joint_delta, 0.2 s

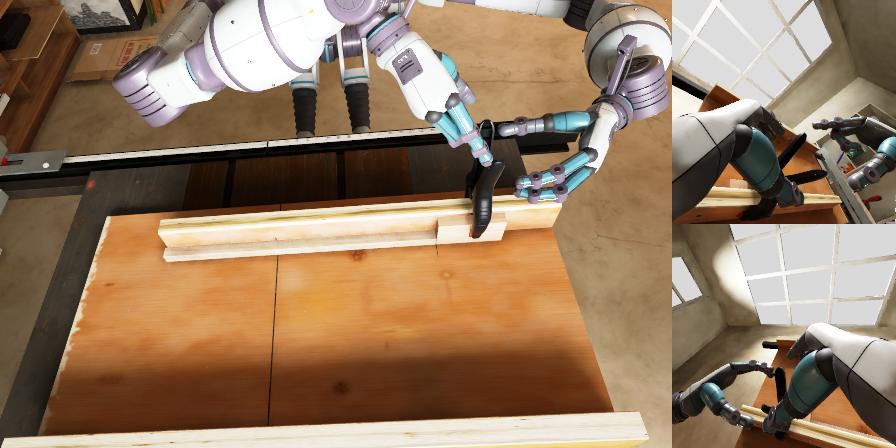R joints 132 13 -66 92 65 -74 93, 768 264 302, 0 64 -77, 100 0 1, 74, tips 22 -6 154, 21 122 155, 8 54 93. L joints 98 75 -52 96 144 -41 26, 771 345 227, 0 -98 -18, -100 0 0, 100, tips 21 2 153, 30 -118 154, 6 -118 154. Torso joints 308. Camera 1292 92 814, -57 -6 -82, 2 100 -9

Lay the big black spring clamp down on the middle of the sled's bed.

R494495496499492504504496t500504500i500496500m500500500 L500498498509492509508493t500496500i500507500m500505500
